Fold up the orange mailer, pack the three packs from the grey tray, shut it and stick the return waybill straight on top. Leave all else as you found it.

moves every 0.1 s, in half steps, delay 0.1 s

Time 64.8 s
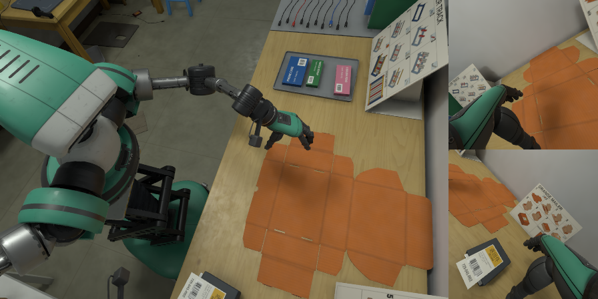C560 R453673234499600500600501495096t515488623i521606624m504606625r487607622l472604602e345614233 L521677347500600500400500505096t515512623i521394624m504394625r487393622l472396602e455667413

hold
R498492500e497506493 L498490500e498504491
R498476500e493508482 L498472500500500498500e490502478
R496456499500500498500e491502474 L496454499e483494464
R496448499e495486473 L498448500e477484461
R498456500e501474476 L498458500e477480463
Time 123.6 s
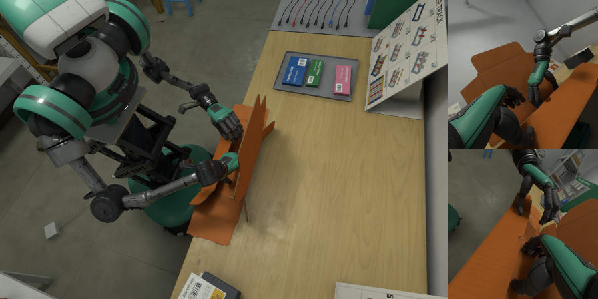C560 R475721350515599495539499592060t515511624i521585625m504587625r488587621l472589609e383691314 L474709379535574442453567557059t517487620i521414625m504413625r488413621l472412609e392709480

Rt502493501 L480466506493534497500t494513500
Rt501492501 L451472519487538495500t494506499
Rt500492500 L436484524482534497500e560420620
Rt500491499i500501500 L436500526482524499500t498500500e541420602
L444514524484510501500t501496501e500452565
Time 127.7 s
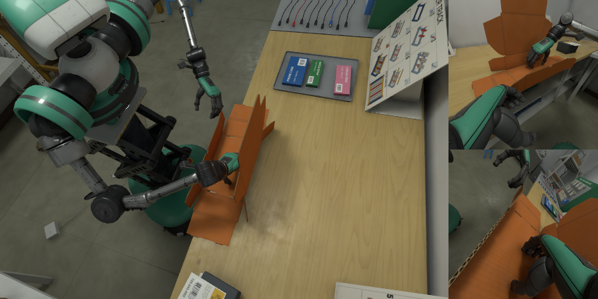C560 R475721349514599495538500592062t514510625i521587625m504587625r488587621l472589609e383691313 L447714416465580451419500558065t515493624i521414625m503413625r488413621l472412609e423638527

Rt502503500
Rt502502500
Rt502501500 L506502501
L522502500
Rt503500500 L569502501500498500500
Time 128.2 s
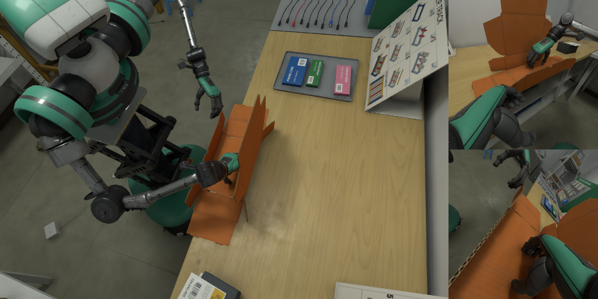C560 R475721349514599495538499592061t514510624i521586625m504587625r488587621l472589609e382691313 L448714417465580451419500558065t515493624i521414625m503413625r488413621l472412609e424638526

L605500494500494502500
Rt503499501 L605498476498488502500
L574498453498486502500m501500500e541524469
Rt503499501 L545500446498484502500e534538474
Rt503498500 L526496440496486501500e540516463
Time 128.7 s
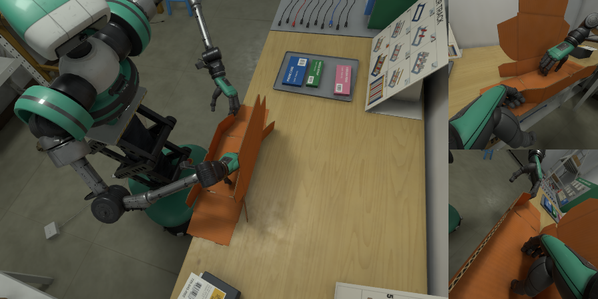C560 R475721349514599495538499593061t514510625i521586625m504587625r488587621l472589609e383691313 L466714412467579448415500553064t515493624i521414625m504414625r488413621l472412609e436632518

Rt504498500i499501501 L508496436495486503500e543498455
Rt504497500 L494496436495486503500e542492453
L482498444495484503500e537490454
L476498455494486501500e530490459
Rt504496500i499502500 L476500467496488501500e522494470
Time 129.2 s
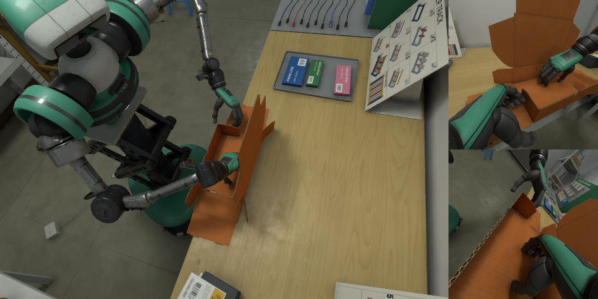C560 R475721349514599496538498593061t514509625i521585626m504587625r488587621l472589609e382690314 L467713397472577442410500543064t515493624i521414625m504414625r488413621l472412609e447632507

L480500476498490502500e517494475
Rt505496500i500503500 L491500486498494502500i501500500e509496485
Le503500494
Ri500503499 L502502498
Rt505495500i499503499
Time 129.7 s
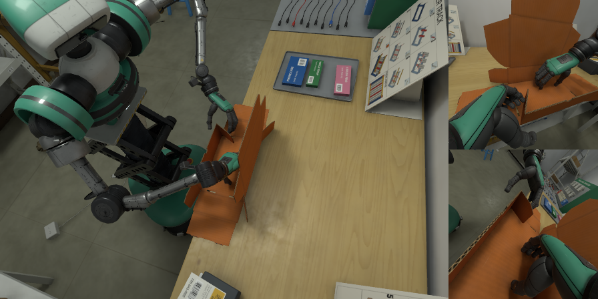C560 R475721349514599496537498593062t515509624i521585626m504587625r488587621l472589609e382690314 L463712392476574438407500536065t515493624i521413625m504414625r488413621l472412609e451631502

hold
Rt505495500i499503500 L503502496t500494500i500505500m500505500r499505500l500506500
Rt505494500 L501502494500498502500
Ri499504500 L502502492t500494500i500505500m500505500r500505500l500505500
Ri499504501 L500502492498498502500t500495500i500505500m500505500r500505500l500505500
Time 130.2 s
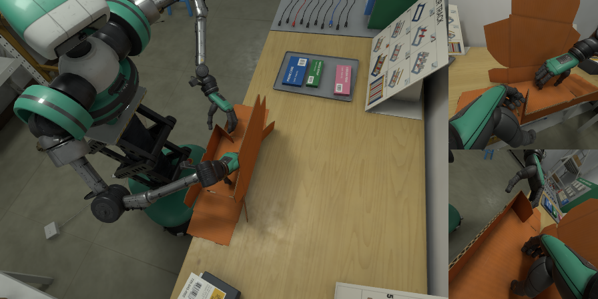C560 R475721350514599495538499593062t514509624i521586625m504587625r488587621l472589609e383690314 L463712392476574437406500535056t515488624i521416625m504418625r487418621l472417609e451632501

Rt506493500 L502502492i500505500m500505500r500505500l500505500
L500502492498498502500t500496500i499500500m499505500r500505500l500505500
L502502492t500496500i500499500m499505500r500505500l500505500
L502502492498498502500t500496500m500505500r500505500l500505500
L502502492t500496500m500505500r500505500l500505500
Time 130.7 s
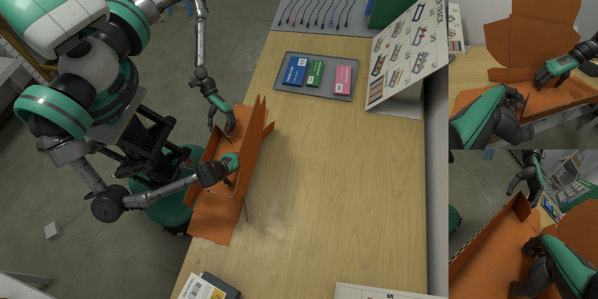C560 R475721349514599496537498593065t516506624i521586625m504587625r488587621l472589609e382691314 L463712390477573436406500534046t515483624i521419625m504425625r487425622l472424609e452631500

Ri500505500 L502502490500498500500t499496500m500505500r500505500l500505500
Rt503497501 L502502490500496500500m500505500r500505500l500505500
Rt502498501 L502502492498496502500t500497500m500499500r500505500l500505500
Rt501499501 L502502492t500496500r500505500l500505500
L500502492498498502500r500505500l500505500
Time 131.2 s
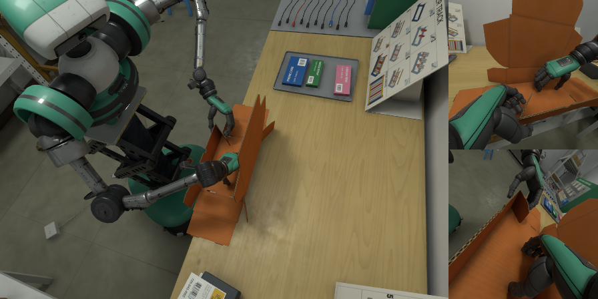C560 R475721349514599495538499593067t518504625i521586625m504587625r488587621l472589609e383690314 L462712389478572434405500532038t515477624i521418625m504430625r487434622l472433609e453631497

Rt500501500 L502502492t500496500r500505500l500505500
Rt499501500 Lt500496500r500505500l501505500
Lt500496500r500505500l501505500
Rt498502500 Lt500496500r500505500l500505500
Lt500501500i500501500r500499500l499500500
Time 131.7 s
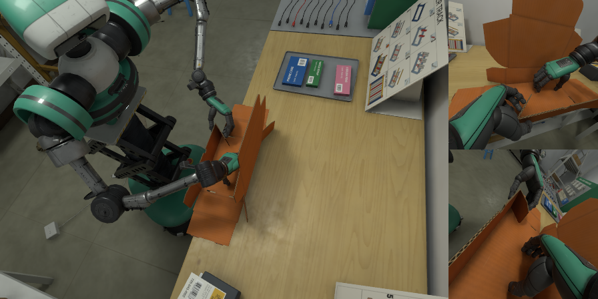C560 R475721349514599495538499592067t518505625i521587625m504587625r488587621l472589609e382690314 L462712388479571433405500531033t515472624i521418625m504428625r487441622l473441609e454630496

Rt497503500 Lt501492498i500505500m500502500r500487500l500484500
Lt502483494i499510499m500505499
Rt497504500 Lt502482494i499509499
Rt496504500 Lt501485495i500510499m501506499r500500499l500499500
Lt500493498r500503499l500502500
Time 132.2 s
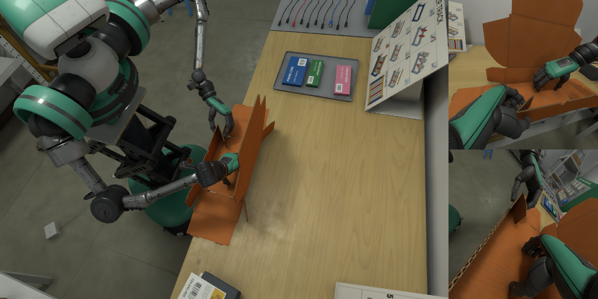C560 R474721349514599495538499592066t517505625i521587625m504587625r488587621l472589609e382690313 L462712388478571433405500531016t516460621i520426625m504432624r487429622l472427609e454631496

Ri501503500 Lt500494498i500506499m500504499
Rt496505499 Li500503499
Ri501502500 Lt500492498i500504499m500504499r500501500l500503500
Rt495505500
Lm500504499r500501500l500503500
